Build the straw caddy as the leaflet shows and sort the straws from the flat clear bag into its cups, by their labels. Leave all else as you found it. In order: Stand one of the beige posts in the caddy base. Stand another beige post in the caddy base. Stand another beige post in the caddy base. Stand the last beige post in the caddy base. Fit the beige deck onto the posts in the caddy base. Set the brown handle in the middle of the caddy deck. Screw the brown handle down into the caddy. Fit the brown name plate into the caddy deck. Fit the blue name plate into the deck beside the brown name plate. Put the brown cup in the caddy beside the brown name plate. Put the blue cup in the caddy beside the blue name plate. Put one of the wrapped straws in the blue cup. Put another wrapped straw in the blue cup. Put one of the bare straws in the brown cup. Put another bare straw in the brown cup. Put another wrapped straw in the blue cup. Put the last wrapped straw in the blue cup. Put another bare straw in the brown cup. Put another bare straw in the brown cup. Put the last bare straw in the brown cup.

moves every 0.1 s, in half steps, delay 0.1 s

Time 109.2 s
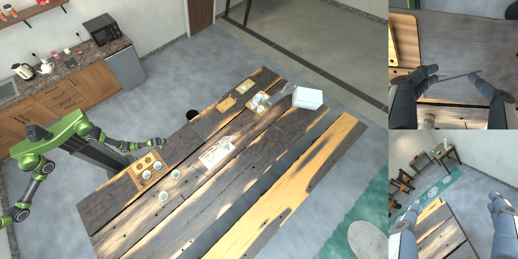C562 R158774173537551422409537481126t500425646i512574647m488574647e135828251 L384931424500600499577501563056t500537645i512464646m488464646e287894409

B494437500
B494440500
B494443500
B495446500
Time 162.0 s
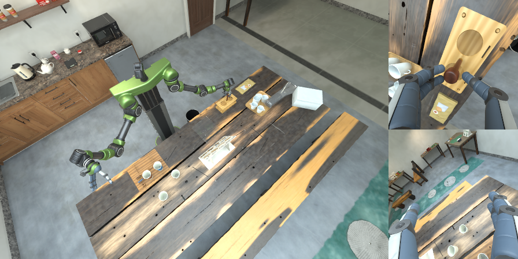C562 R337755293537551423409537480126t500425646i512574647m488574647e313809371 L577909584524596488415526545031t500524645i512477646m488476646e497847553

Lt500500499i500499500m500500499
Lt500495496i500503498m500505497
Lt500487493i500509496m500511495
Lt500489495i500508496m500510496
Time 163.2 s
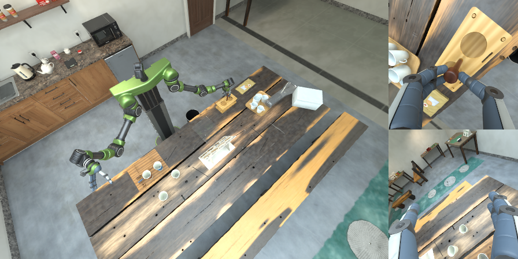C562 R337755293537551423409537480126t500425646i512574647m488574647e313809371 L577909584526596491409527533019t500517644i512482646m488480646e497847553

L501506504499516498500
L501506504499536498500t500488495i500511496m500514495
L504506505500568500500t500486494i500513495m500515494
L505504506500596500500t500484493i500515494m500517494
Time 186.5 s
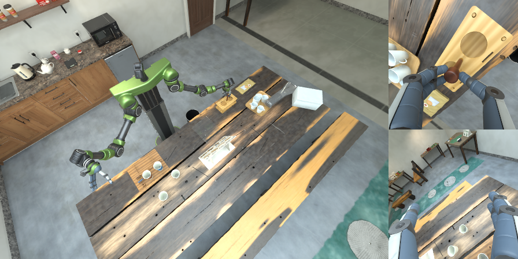C562 R337755293537551423409537480126t500425646i512574647m488574647e313809371 L577909583526596491410527533019t500517644i512482646m488481646e497847553

Lt500484494
Lt500484493i500514495
L498498501t500483493m500516494
hold
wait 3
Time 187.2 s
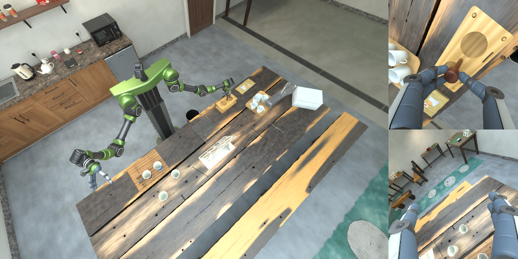C562 R337755293537551423409537480126t500425646i512574647m488574647e313809371 L577909583526596491410528533018t500517644i512482646m488482646e497847553

hold
L497496502
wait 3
L498500501
L498502501498502501500
L500502503498516501500
L499502506498536501500
L500502507499566498500
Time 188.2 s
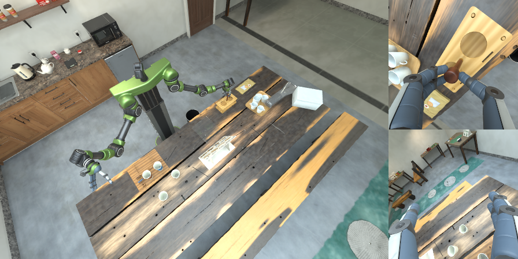C562 R337755293537551423409537480126t500425646i512574647m488574647e313809371 L577909584525596489411527537018t500517644i512482646m488482646e498846553

L502502506499596498500
L503502508499622498500
L505502506500642500500
L506502505502650499500
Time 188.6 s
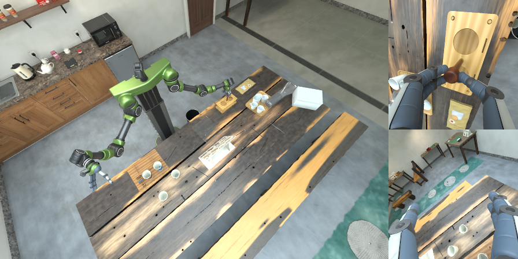C562 R337755293537551423409537480126t500425646i512574647m488574647e313809371 L577909584519596479434528570018t500517644i512482646m488482646e498847554

L507502502502654499500
L507502500502656499500
L506502498500654497500
L506504498500638497500
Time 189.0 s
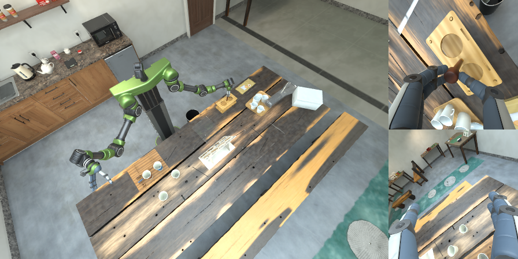C562 R337755293537551423409537480126t500425646i512574647m488574647e313809371 L578909584494596472519528594018t500517644i512482646m488482646e497847553

L503504498500614497500t500487495i500511496m500512496
L500502497500574497500t500496499i500504499m500504499
Lt500501500i500499500m500499500
Lt500502500i500498500m500498500
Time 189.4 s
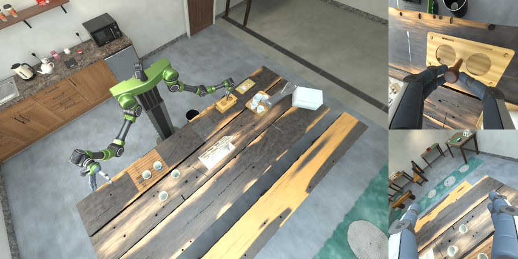C562 R337755293537551423409537480126t500425646i512574647m488574647e313809371 L579909584480596481569527567020t500518644i512482646m488481646e497848553

L498504501498504501500t500503500i500497500m500497500
hold
L498500501
hold
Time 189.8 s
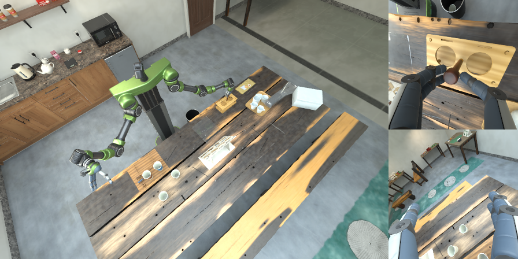C562 R337755293537551423409537480126t500425646i512574647m488574647e313809371 L579910584479596482571528565026t500521644i512479646m488478646e497848553

Li500499500m500499500
Lt500502501i500498500
Lm500499500
Lt500503501
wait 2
L497496500499482498500
L496494501499462498500
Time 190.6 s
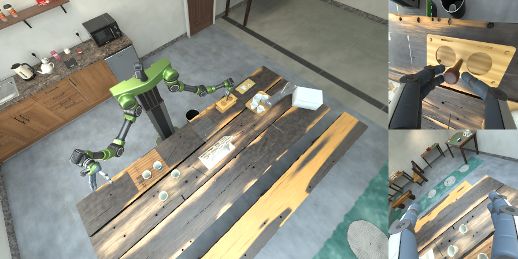C562 R337755293537551423409537480126t500425646i512574647m488574647e313809371 L579910584479596481571528565030t500524645i512477646m488477647e497848553

L494494502499430498500
L492496503500404500500
L491498504500378500500
L492498503500360500500
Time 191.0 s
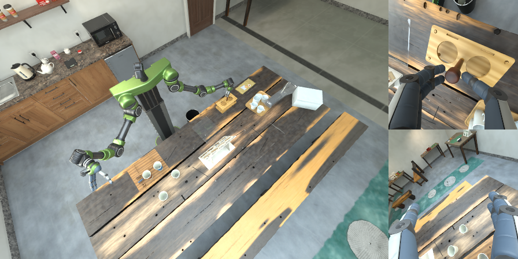C562 R337755293537551423409537480126t500425646i512574647m488574647e313809371 L578909584485596476554528579031t500524645i512477646m488477647e496848553

L492498503501350502500
L491498501501346502500
L493498500500344503500
L492500499498348501500
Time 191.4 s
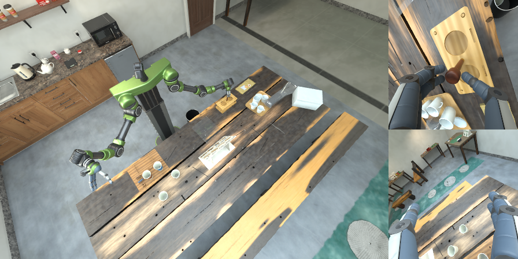C562 R337755293537551423409537480126t500425646i512574647m488574647e313809371 L578909584508596473475528592031t500524645i512477646m488477647e496848553

L493498498498364501500
L493500500500386503500t500496500i500504500m500504500
L494498499500426503500t500489500i500511500m500511500
Lt500495498i500504499m500504499
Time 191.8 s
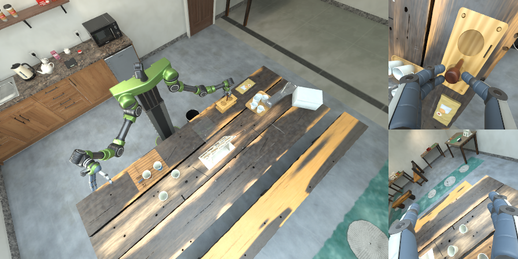C562 R337755293537551423409537480126t500425646i512574647m488574647e313809371 L577909583524596484421529553030t500524645i512477646m488477647e497848553

L497498502500486500500t500490496i500507498m500509497
L497500502500496500500t500484492i500511495m500514494
Lt500485494
Lt500485494i500513495m500516494
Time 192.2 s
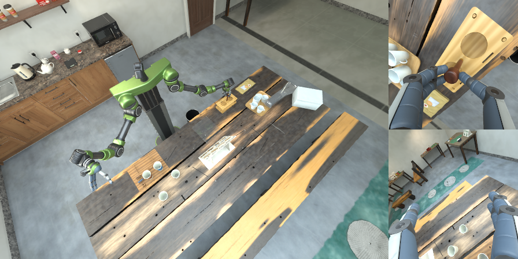C562 R337755293537551423409537480126t500425646i512574647m488574647e313809371 L577909583526596490410528533019t500518644i512482646m488481647e497847553

hold
Li500512496
hold
Lt500488496i500510497m500514495
Lt500489496i500509497m500513495
Lm500513496
L500500503
L500502503
L501504504500508500500
L501504504500524500500t500487495i500511496m500515494
L502504506500552500500t500485495i500513496m500516494
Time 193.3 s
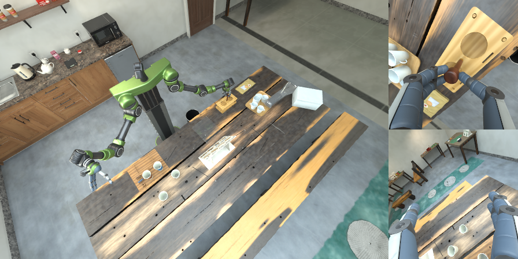C562 R337755293537551423409537480126t500425646i512574647m488574647e313809371 L577909583526596490410528533019t500517644i512483646m488481646e497847553

L503504508500582500500t500483493i500514495m500518493
L504504509502612499500
L506504508502634499500
L508504507502648499500
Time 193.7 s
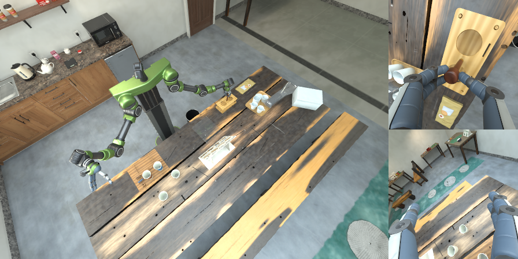C562 R337755292537551423409537480126t500425646i512574647m488574647e313809371 L577910584521596481428528564018t500517644i512483646m488481646e498847554

L509504506502654499500
L510504503502658499500
L508504501502658499500
L507504500502648499500
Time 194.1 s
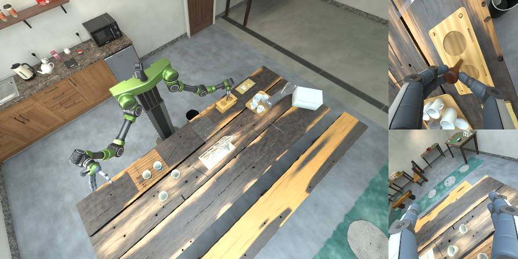C562 R337755293537551423409537480126t500425646i512574647m488574647e313809371 L578910584504596472487528595018t500517644i512483646m488481646e497847553

L506504498502628499500
L505504496500596497500t500492497i500507498m500509497
L502504499500558497500t500501500i500501500m500501500
Lt500502500i500499500m500499500
